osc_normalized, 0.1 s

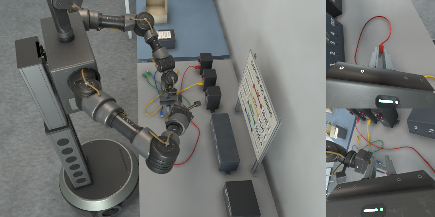R 497 -243 967, 41 58 -70, 40 -80 -44, 25. L 448 -205 871, -19 -70 -69, -70 59 -41, 13. Base. Camera 68 -1086 2139, 22 59 -78, 94 -35 0

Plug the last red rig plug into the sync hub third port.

[0.020, 0.057, -0.033, 0.023, 0.010, 0.011, 0.55, 0.059, 0.033, 0.038, -0.068, -0.071, -0.045, 1.00, 0.000, 0.000, 0.000]
